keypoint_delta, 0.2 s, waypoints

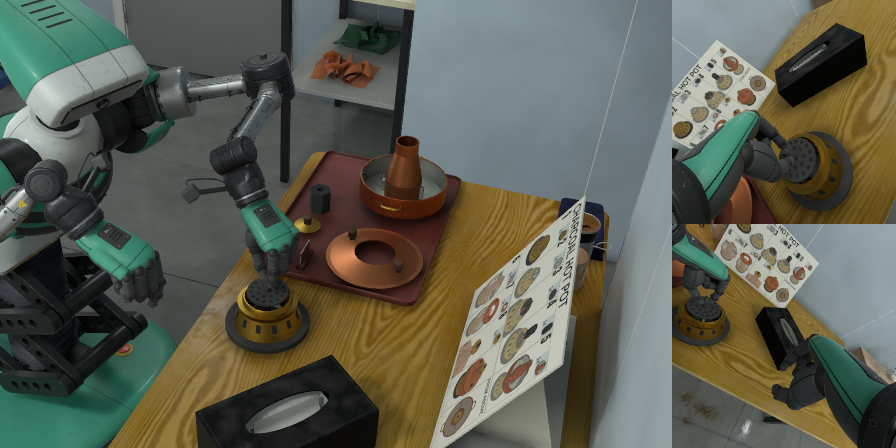R -255 816 923, 6 100 -2, 95 -6 -31, 13, tips 15 27 124, 15 66 126, 6 44 74, -10 40 66, -22 39 60. L -73 910 1087, 4 100 -5, -66 6 75, 2, tips 15 -33 124, 16 -55 126, 7 -45 63, -10 -43 56, -22 -41 51. Base. Camera 1017, 3 59 81, 100 -5 0

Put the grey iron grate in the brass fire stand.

R500500500496500502504500499t500500500i500500500m500501500r501500500l500500500 L498514501505499494499499501t501488496i502512495m500500500r500500500l500500500 B500500500
